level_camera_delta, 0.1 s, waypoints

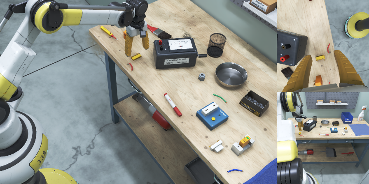R -7 1067 1130, 0 100 -1, -85 0 -52, 78. Camera 1166, 0 77 63, 100 0 0

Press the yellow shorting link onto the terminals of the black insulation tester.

R502544545501493500499
